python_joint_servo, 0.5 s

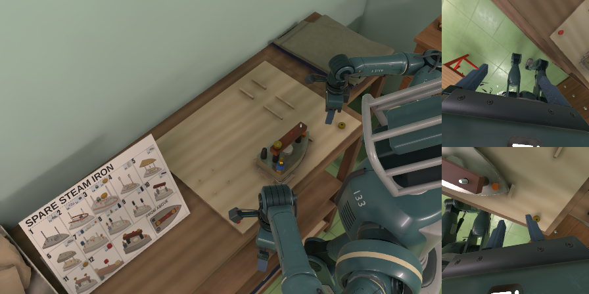R joints 104 109 -95 140 -87 98 21, 234 -389 140, 0 1 -100, 18 -98 -1, 43. L joints -27 132 54 130 -50 80 -115, 299 186 266, 0 0 -100, 0 -100 0, 110. Torso joints 350. Base. Camera 245 739 1361, 18 -58 -79, -95 -31 0
right.servo_j([1.808, 1.903, -1.666, 2.442, -1.512, 1.709, 0.365])
right.gripper.move(0.043)
left.servo_j([-0.467, 2.300, 0.935, 2.272, -0.879, 1.389, -2.008])
left.gripper.move(0.110)
torso.move(0.350)
base.move(0.000, 0.000, 0.000)

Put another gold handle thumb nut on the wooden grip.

right.servo_j([1.719, 2.207, -1.809, 2.359, -1.717, 1.549, -0.400])
left.servo_j([-0.466, 2.301, 0.936, 2.270, -0.878, 1.392, -2.009])
torso.move(0.349)
